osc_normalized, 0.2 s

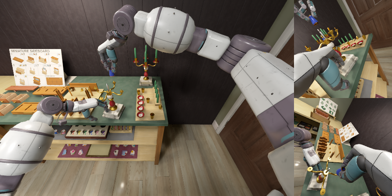R 810 -87 308, 3 2 -100, 81 59 3, 3, tips 21 42 153, 24 75 155, 9 55 79. L 769 41 44, 11 -31 -94, -30 90 -33, 61, tips 22 -17 153, 30 -99 155, 6 -99 154. Base. Head -24 40. Camera 219 -35 564, 70 -32 -64, -41 -91 0

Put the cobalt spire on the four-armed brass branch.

[-0.060, 0.156, -0.062, 0.001, -0.005, 0.011, 1.00, 0.000, 0.000, 0.000, 0.000, 0.000, 0.000, 0.000, 0.000, 0.000, 0.000, 0.000, 0.000, 0.000, 0.000, 0.000, -0.02, 0.000, 0.000, 0.000, 0.000, 0.000, 0.000, 0.000, 0.000, 0.000, 0.000, 0.000, 0.000, 0.000, 0.000]
